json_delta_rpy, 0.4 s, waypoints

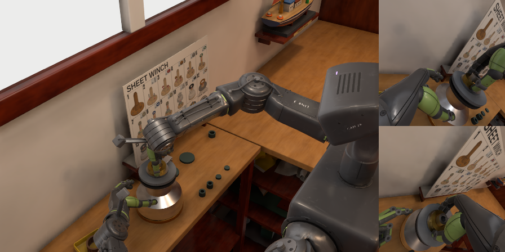R 538 26 175, 0 -1 -100, 67 -75 1, 51, tips 15 11 125, 24 78 126, 6 77 126, -10 43 56, -22 42 51. L 545 94 107, -11 -90 -42, -99 12 2, 88, tips 15 4 124, 24 -98 125, 6 -99 125, -10 -40 66, -22 -39 59. Base. Camera -53 669 979, 47 -64 -61, -81 -59 0

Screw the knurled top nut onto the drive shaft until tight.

{"right": {"position": {"x": 1.8, "y": -0.1, "z": 1.2}, "rotation": {"roll": 0.2, "pitch": 0.7, "yaw": 43.9}, "grip": 0.62, "thumb": {"thumb_x": -0.1, "thumb_y": -1.6, "thumb_z": 0.0}, "index": {"index_x": 0.0, "index_y": 6.5, "index_z": 0.0}, "middle": {"middle_x": 0.3, "middle_y": 6.4, "middle_z": 0.0}, "ring": {"ring_x": 0.3, "ring_y": -2.5, "ring_z": 4.8}, "little": {"little_x": 0.1, "little_y": -2.4, "little_z": 4.3}}, "left": {"position": {"x": 0.0, "y": -0.1, "z": 0.0}, "grip": 0.92, "thumb": {"thumb_x": -0.5, "thumb_y": 0.5, "thumb_z": 0.0}, "index": {"index_x": 0.1, "index_y": -0.8, "index_z": 0.0}, "middle": {"middle_x": 0.0, "middle_y": -0.4, "middle_z": 0.0}, "ring": {"ring_x": 0.0, "ring_y": 0.0, "ring_z": -0.1}, "little": {"little_x": 0.5, "little_y": -0.4, "little_z": -0.1}}, "base": {"forward": -0.1, "left": -0.1, "turn_left": 0.0}}
